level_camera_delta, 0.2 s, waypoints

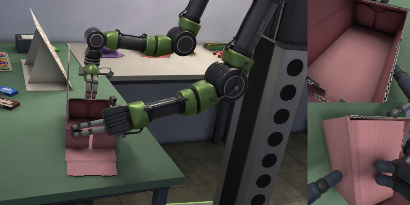R -165 577 1325, 10 72 -68, 18 -69 -70, 45, tips 0 -32 129, 12 30 130, -12 31 130. L -100 595 1163, -52 54 66, 81 4 59, 126, tips 0 59 146, 12 -107 125, -12 -103 128. Base. Camera 650, 5 38 92, 99 -13 0

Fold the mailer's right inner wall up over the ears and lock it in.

R499505497514501506501t500500500i500500501m500500500 L500504501503500496500t500498500i500505505m500501501 B500500500
